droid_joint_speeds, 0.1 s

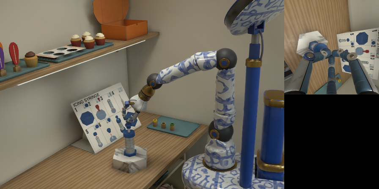R joints 26 -8 27 124 2 28 58, 503 9 247, 58 -3 -81, 43 -84 34, 3, tips 0 -10 145, 8 5 144, -7 4 144. Torso joints 525. Camera -40 1457 940, 29 -89 -35, -96 -29 -4

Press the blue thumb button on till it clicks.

[0.00, 0.02, 0.01, 0.04, -0.02, -0.05, 0.01, 1.00, 0.000, -0.023, 0.014, 0.033, 0.019, 0.020, -0.035, 0.015, 0.018, 0.000]
